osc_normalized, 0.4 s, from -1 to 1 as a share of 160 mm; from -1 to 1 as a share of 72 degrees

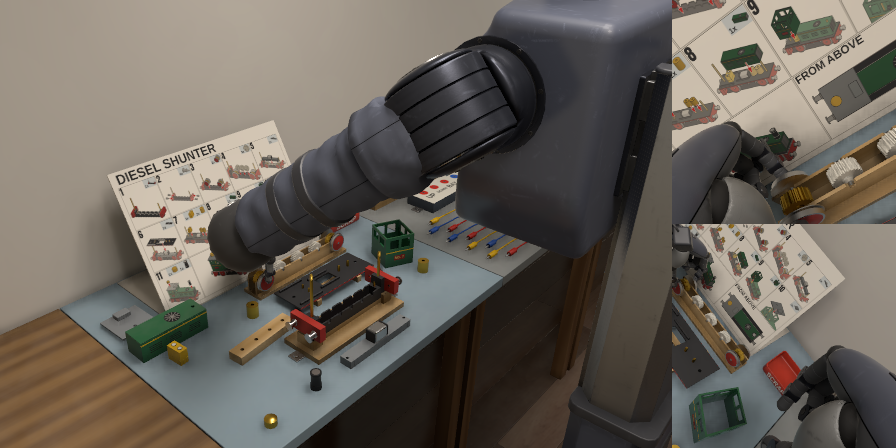R 439 -301 260, 0 0 -100, 94 34 0, 14, tips 15 27 124, 15 68 126, 6 44 74, -10 40 66, -22 39 59. L 605 24 49, 0 -11 -99, -100 2 0, 22, tips 16 -20 124, 16 -72 126, 7 -43 69, -10 -40 62, -21 -40 56. Base. Camera -257 766 774, 58 -66 -48, -75 -66 0

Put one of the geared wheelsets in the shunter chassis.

[0.000, 0.000, 0.000, 0.000, 0.000, 0.000, 0.71, 0.000, 0.000, 0.000, 0.000, 0.000, 0.000, 0.000, 0.000, 0.000, 0.000, 0.000, 0.000, 0.000, 0.000, 0.000, 0.003, 0.000, 0.040, 0.000, 0.000, 0.000, 0.84, 0.000, 0.000, 0.000, 0.000, 0.000, 0.000, 0.000, 0.000, -0.020, 0.001, -0.005, -0.018, -0.004, -0.007, -0.018, 0.000, 0.000, 0.000]
